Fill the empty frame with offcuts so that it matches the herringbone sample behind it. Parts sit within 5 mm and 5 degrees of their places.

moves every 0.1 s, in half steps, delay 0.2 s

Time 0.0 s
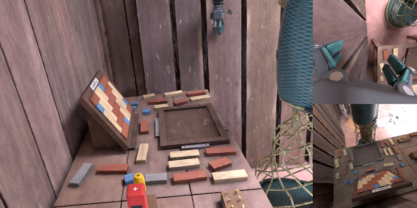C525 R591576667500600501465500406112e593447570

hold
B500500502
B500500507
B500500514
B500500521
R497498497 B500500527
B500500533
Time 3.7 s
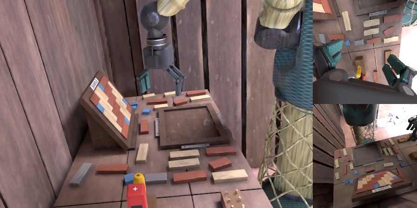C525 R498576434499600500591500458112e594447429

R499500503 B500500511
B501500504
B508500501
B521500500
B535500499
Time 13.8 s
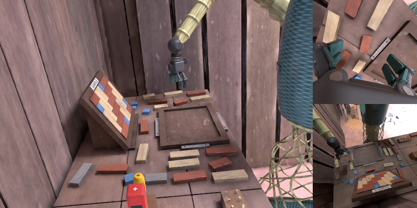C525 R517631591500600500534500406102e599492626

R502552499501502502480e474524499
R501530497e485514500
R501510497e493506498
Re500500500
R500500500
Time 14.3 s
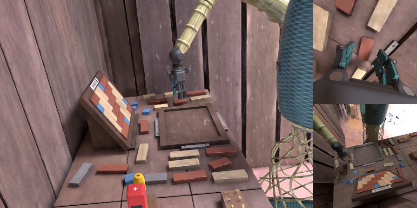C525 R517645591500600500533500406064e591498626

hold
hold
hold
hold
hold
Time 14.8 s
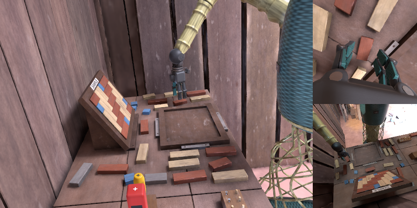C525 R517645591500600500533500406064e591499626

hold
R500492500
R500486504
R498496516500496500500
R496508523500492500500
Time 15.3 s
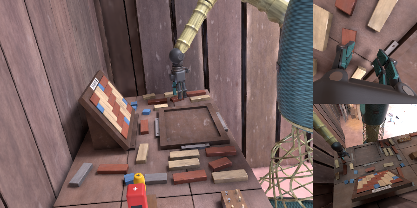C525 R517644592500600500533500406064e592498626

R497508519
R498504507
hold
R501498497500500500500
hold
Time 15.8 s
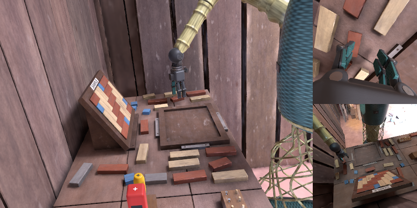C525 R517645596500600500536500407064e593500627

hold
R499492503
R497486510
R496486527500498500500
R492494544500496500500
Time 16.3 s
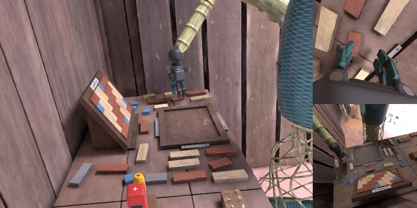C525 R517644596500600500536500407064e594499627

R491506542500496500500e515520516
R493514531
R497512514500498500500
hold
hold
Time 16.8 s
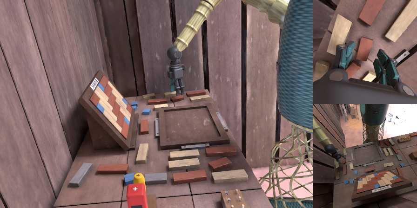C525 R515645606500600500539500408064e598503631

hold
hold
R500520500500500500488
R500538500
R497536499502498499500
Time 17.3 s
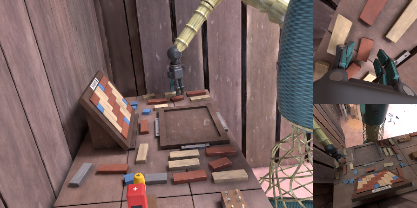C525 R515645606500600500539500408064e598503631

R499522498
R501510497
hold
hold
R500498500500500500460
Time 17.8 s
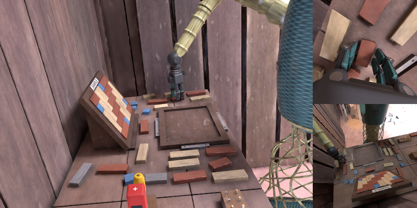C525 R515652606500600500540500408052e592506629

R500498500500500500460
R502498499500500500460e507506506
R501500497500500500490e507506506
R499500498500500500490e501502502
R499500498500500500490
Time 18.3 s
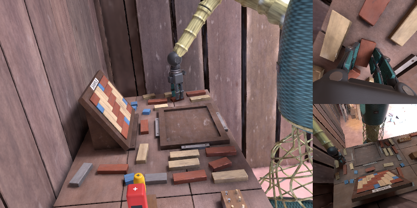C525 R515652606500600500540500408039e593507630

hold
hold
R500500500
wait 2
R500488500
R499472498
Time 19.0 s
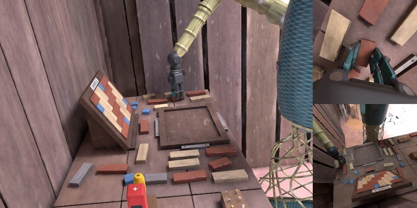C525 R515652606500600500540500408039e593507630

R499448487500498500500
R497436471500492500500
R491452439500482500500e494472485
R486478411500474500500e466484475
R485494401500472500500e449484464
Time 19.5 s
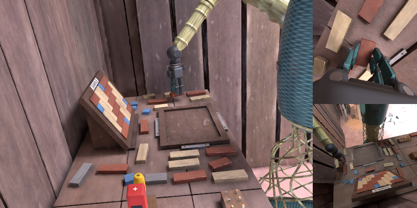C525 R514641602499600500544500410039e597501629

R488498397499470498500e444490462
R488498397499470498500e444494462
R485498396498470501500e445492459
R485498396498468501500e444494456
R484498394498468501500e442496452
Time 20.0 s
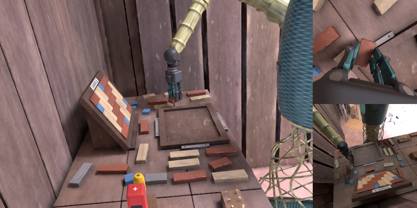C525 R510640574500600501567500426039e583497620

R485498396498470501500e441498448
R487500396498470501500e443500447
R487500396500468500500e444502445
R486500398500468500500e445504442
R484498399498470501500e449502443
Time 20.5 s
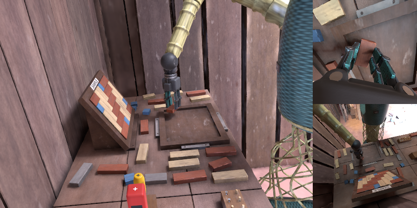C525 R506640545500600500586500449039e567496606

R486498398498470501500e449506441
R487498396498470501500e450510438
R485500396498470501500e452512437
R486500400500470500500e454514437
R487500406500470500500e459514439
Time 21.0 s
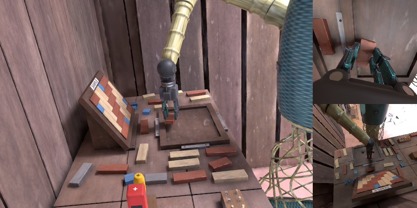C525 R502640516500600500597500477039e551497588

R490506425498472501500e468516450
R491510445498478501500e476516466
R497508471498488501500
R499506492
R500504500
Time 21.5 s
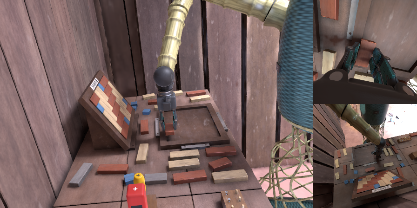C525 R498641495500600500600500501039e541501573

hold
hold
R500498500
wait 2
R503510497
R504520494
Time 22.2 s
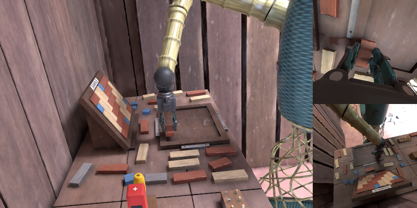C525 R498642495500600500600500502039e540502573

R501526491
R495526493
R496522495
R499520496e492518497
R499522496e493518498
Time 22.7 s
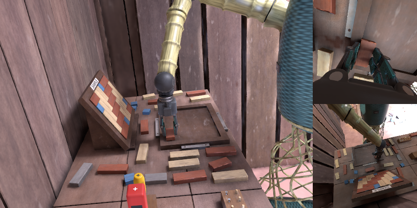C525 R498647494500600500600500502039e538504570

R497520497500498500510e493516498
R497516497500498500507e495512498
hold
hold
hold
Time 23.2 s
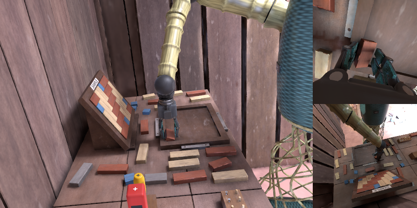C525 R498650493500600500600500503049e536507569

R500500500
hold
hold
hold
hold
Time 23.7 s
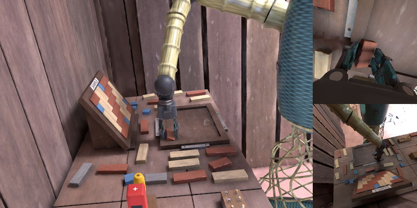C525 R498650493500600500600500503047e536507569

hold
R499486498
R498472494500500500506
R483462474500498500500
R467464449500494500507e489498472
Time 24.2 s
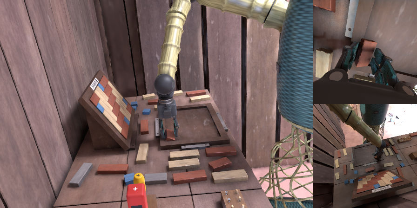C525 R498648493499600500600501503047e537506569

R450478427500492500500e475516454
R441494416500492500506e467530438
R439500410500490500500e465536428
R438502408500490500500e467538427
R438500408500490500500e470540428
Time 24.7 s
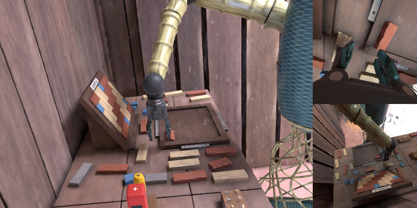C525 R486642476500600500600500509064e533507560

R438500408501488502500e472542423
R438502408499488503500
R440502408499490503500
R439500410499490503500e480548417
R440500414499490503500e485550424
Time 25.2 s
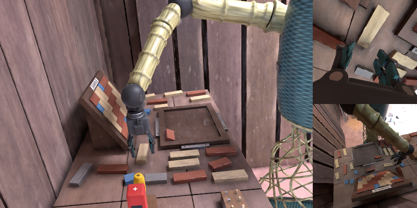C525 R469642451501600500598499519064e524519539

R452510433501492502500
R468516450501494502500
R483514474499496503500
R493508494
R497502503
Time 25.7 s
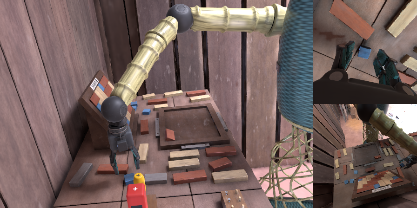C525 R456644432501600501596499527064e520531519

hold
R502500499
hold
hold
hold
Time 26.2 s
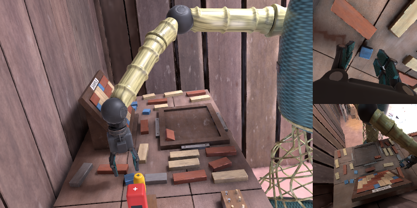C525 R456645432500600500596500527064e520532518

R506522498500502500488
R513540495500504500500
R511540496500504500500
R504528499
R502516499
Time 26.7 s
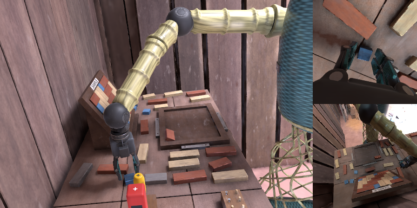C525 R458650431500600500597500525052e520534517

hold
hold
R500498500500500500460
R500498500500500500460e500504506
R500500500500500500460
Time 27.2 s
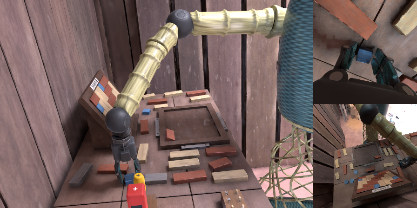C525 R458653431500600500597500525052e520536516

R500500500500500500461
hold
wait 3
R500488500
R501470502
R508446510
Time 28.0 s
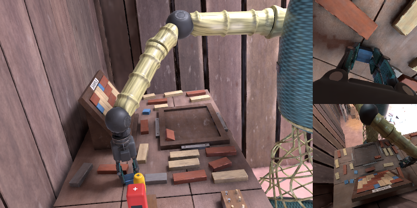C525 R458653431500600500597500525039e520537516

R521432520500502500500e508444536
R544448545500506500500e509440557
R564476569499508498500e512444575
R573494581499508498500e516448578
R575498580501508497500e519454574
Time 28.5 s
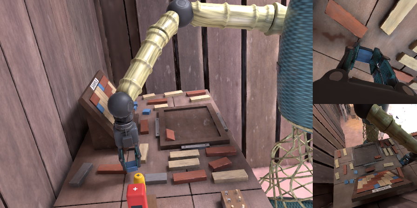C525 R463640436499600500597501522039e522524524

R575500580501508497500e522456571
R575500580501510497500e523458570
R575500582501510497500
R576500584499508498500
R575500582499508498500e531464567
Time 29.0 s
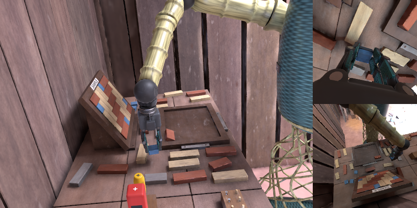C525 R483640458499600500599501515039e528510544

R576500580501510497500e531468563
R574500578501510497500e533466556
R571502575501508497500e532470554
R558508561501506497500e524480540
R540512542501506497500e515492526
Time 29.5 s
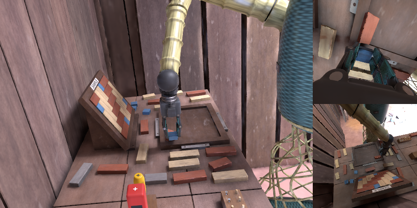C525 R503640480499600500600501506039e537499562

R520512522
R506508509500502500500
hold
R502502499
hold
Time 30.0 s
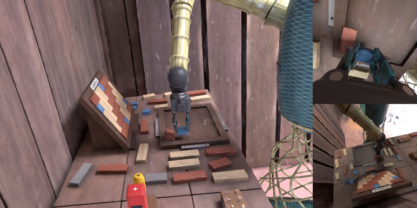C525 R513642491500600500600500502039e540497568

R499500498
hold
hold
R499510498
R499520498
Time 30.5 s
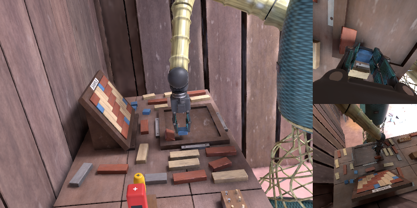C525 R513642490500600500600500501039e540497568

R499526496
R498528494
R500522496
R501516497e492514497
R501510497
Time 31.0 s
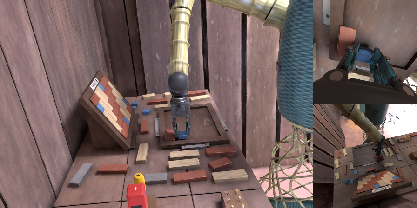C525 R512648490500600500600500502039e538500565

R502504499500498500510
R500500500500498500507
hold
hold
R500498500500500504500
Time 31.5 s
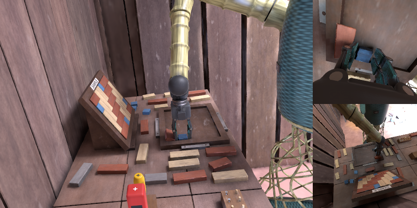C525 R513650489500600500600500502049e537502565

R502494499500502517500
R502490499500502528500e507460469
R490490497499500520500e506476483
R478496498e500494494
R475502501
